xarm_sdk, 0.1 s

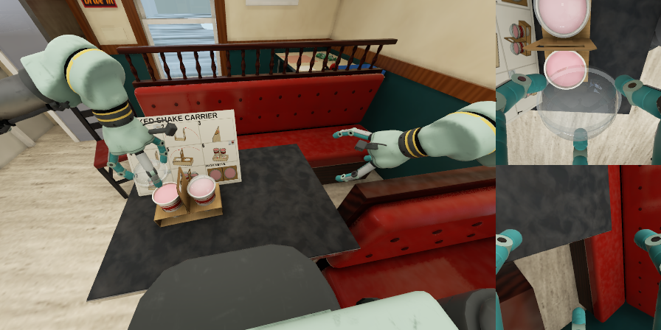R 418 -380 231, 62 15 -77, 67 -61 42, 132, tips 0 -74 147, 64 37 147, -64 37 147. L 441 189 247, -1 0 -100, -84 -55 0, 82, tips 0 52 146, 44 -21 146, -41 -21 146. Base. Camera 105 -15 566, 70 -12 -71, -17 -99 0
right.set_servo_cartesian([417.8, -379.5, 230.7, 151.2, -29.1, 62.4])
right.set_gripper_position(792)
right.move_thumb(0.0, -74.5, 146.8)
right.move_index(64.3, 36.9, 146.8)
right.move_middle(-63.9, 37.4, 146.8)
left.set_servo_cartesian([441.5, 189.5, 246.8, 179.8, 0.4, -56.9])
left.set_gripper_position(491)
left.move_thumb(0.0, 52.4, 146.5)
left.move_index(43.8, -21.3, 146.3)
left.move_middle(-41.3, -20.6, 146.2)
base.move(0.0, 0.0, 0.0)

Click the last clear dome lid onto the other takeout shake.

right.set_servo_cartesian([417.5, -379.3, 230.6, 151.2, -29.1, 62.4])
right.set_gripper_position(794)
right.move_thumb(0.0, -74.3, 146.8)
right.move_index(64.4, 36.8, 146.8)
right.move_middle(-63.7, 37.4, 146.9)
left.set_servo_cartesian([459.0, 193.9, 179.6, 180.0, 0.3, -56.9])
left.set_gripper_position(403)
left.move_thumb(0.0, 41.1, 145.5)
left.move_index(27.5, -11.1, 143.3)
left.move_middle(-26.9, -11.8, 143.2)
base.move(0.1, -0.2, 0.0)
